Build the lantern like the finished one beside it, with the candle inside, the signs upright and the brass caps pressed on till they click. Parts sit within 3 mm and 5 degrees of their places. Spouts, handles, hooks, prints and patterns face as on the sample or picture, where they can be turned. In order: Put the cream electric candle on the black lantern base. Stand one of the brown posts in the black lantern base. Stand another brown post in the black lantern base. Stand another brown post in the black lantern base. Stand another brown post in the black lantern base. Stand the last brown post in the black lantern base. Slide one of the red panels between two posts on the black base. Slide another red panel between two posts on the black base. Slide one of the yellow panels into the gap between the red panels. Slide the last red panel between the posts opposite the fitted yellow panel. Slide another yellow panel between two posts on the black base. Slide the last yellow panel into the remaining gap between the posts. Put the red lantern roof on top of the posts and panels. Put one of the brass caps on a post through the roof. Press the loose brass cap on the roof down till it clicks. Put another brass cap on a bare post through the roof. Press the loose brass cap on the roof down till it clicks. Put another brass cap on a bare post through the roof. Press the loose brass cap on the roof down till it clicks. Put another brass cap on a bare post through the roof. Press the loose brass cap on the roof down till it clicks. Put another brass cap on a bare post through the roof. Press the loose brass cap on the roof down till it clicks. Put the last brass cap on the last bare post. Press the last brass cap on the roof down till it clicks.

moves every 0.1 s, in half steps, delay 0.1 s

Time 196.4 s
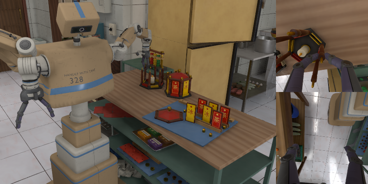C523 R399635500500600500574500567126t500426646i500574647e349546520 L524664779500600499452501588010t500513645i500486645e500579724

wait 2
L500504500t500488495i500519492
L500498500t500501500i500501500
Lt500502500i500498500
Lt500504500i500496500
Lt500506500i500494500
L496494499t500508501i500493501
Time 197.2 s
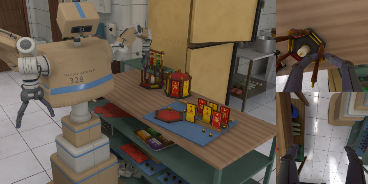C523 R399634501500600500574500567126t500426646i500574647e349546520 L524664779500600499452501588017t500517645i500483646e500579724

L496480499t500505501i500495501
L498464499
L498438499t500501500
L498416499
L498404499
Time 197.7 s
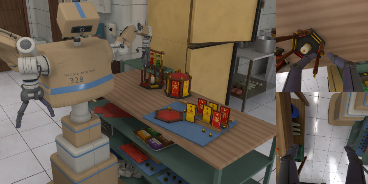C523 R399634501500600500574500567126t500426646i500574647e349546520 L524654779500600499452501588029t500523646i500477647e500575723

L498408499
L497432501
L497456501
L498478499
L498490499
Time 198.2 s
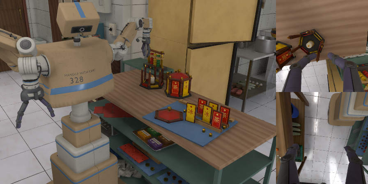C523 R399634501500600500574500567126t500426646i500574647e349546520 L524636779500600499452501588029t500524646i500477647e502567719

hold
hold
L496498499
B504500500
B511499500
R499500497 B519498500
